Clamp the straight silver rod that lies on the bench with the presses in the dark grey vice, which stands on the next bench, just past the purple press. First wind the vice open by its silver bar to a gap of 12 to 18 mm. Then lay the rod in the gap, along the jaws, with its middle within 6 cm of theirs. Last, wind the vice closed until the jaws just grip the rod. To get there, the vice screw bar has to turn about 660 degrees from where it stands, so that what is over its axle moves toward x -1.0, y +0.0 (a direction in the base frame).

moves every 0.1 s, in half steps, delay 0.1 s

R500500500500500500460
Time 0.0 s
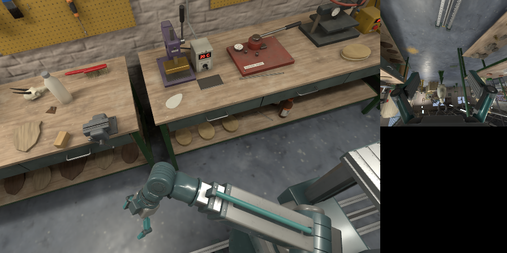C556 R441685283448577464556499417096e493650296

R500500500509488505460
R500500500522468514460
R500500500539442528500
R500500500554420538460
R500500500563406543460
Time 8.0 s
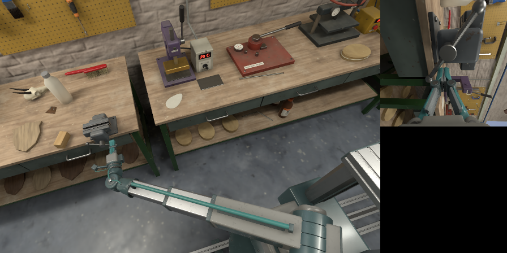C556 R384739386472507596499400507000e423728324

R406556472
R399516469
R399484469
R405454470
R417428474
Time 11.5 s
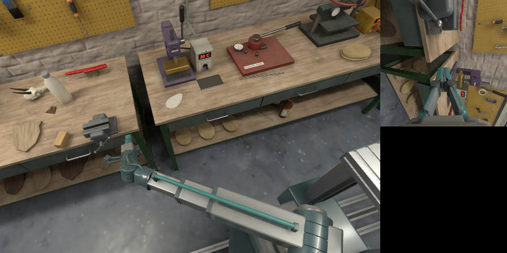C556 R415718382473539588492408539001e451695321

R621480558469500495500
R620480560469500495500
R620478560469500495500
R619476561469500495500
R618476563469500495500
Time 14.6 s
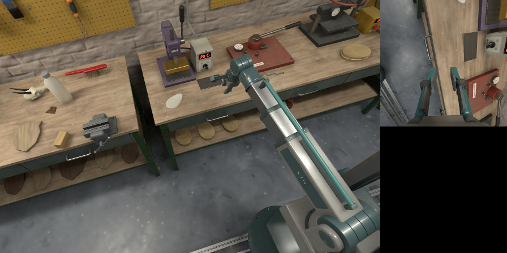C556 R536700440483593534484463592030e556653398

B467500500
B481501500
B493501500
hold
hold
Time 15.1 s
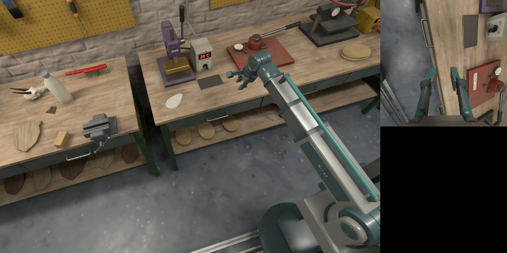C556 R552700444483593534484463592030e572653403

hold
hold
hold
R514502512
R530506525499502497500
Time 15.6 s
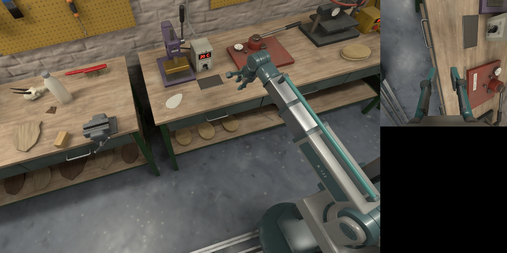C556 R551700444483593534484463592030e571653403

R554510547498502495500
R574514565497504494500
R592518579498504492500
R601520586498504492500
R605520588498504492500
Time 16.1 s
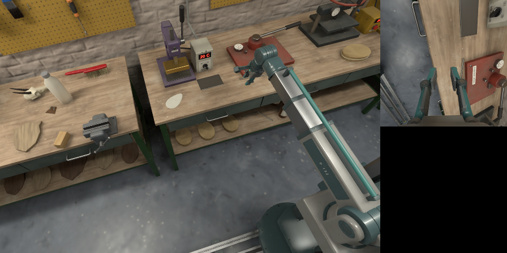C556 R564703455487594533484465593030e579655412

R607520589498506492500
R607520589498506492500
R608520590498506490500
R608518592496504491500
R606520591492504494500
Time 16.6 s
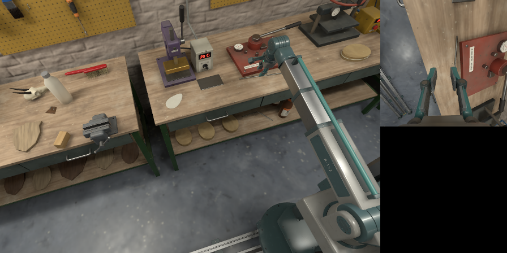C556 R587707474494595531486468594030e594657430

R605524588484502500500
R603530587477502508500
R602538584471502512500
R599546582467500514500
R591554576467500514500
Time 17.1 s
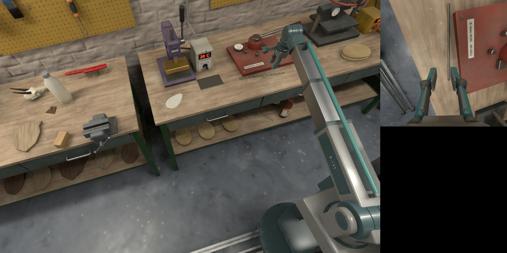C556 R608713492491598518488481598030e613660455

R581558568470500513500
R565552553476500510500
R545542538483500507500
R525524520489500503500
R511512508
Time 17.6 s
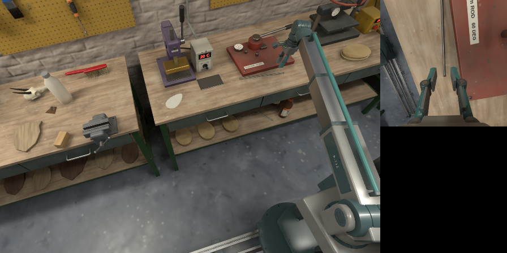C556 R622723504483599499489499599030e631669479

hold
hold
hold
R494514499501500494500
R488532498502500488500
R477554497503500481500
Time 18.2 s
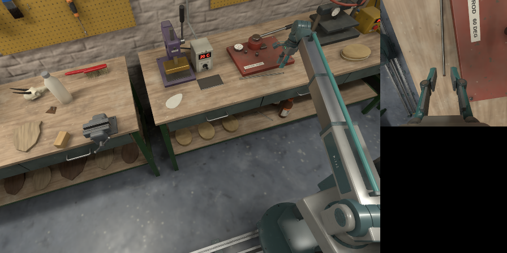C556 R623725505485599498489500599030e632671481

R472568497503500477500
R475564496503500477500
R483556498502500483500
R489542499501500489500
R494536499
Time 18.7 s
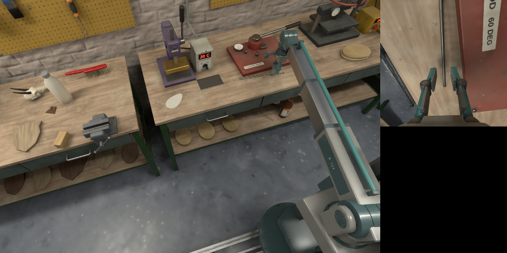C556 R619737504499600500489500599030e621680479

R497532501
R498528499
R500520500
hold
hold
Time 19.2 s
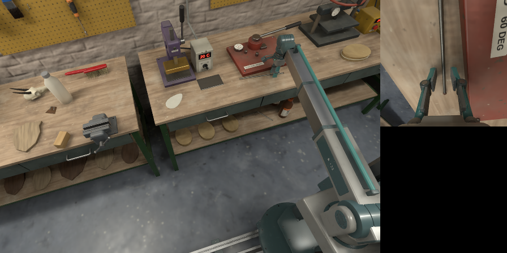C556 R618743504500600500489500599030e619686479

R500508500500500500490
R500508500500500500490
R500508500500500500490
R499508502500500500472
hold
hold
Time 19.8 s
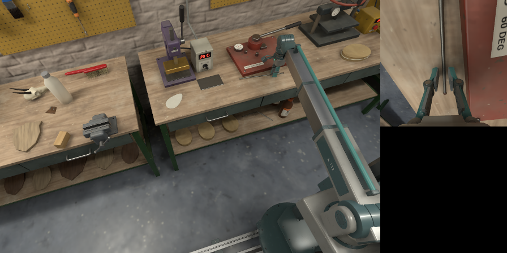C556 R618743504500600500489500599020e619686479

hold
hold
hold
hold
R500504500
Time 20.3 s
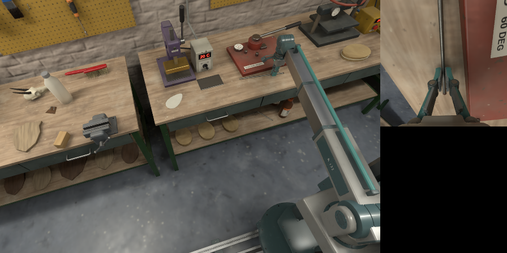C556 R618743504500600500489500599006e619686479

R500494500
R500478500
R500452500
R498426499502500501500
R490402497507500504500
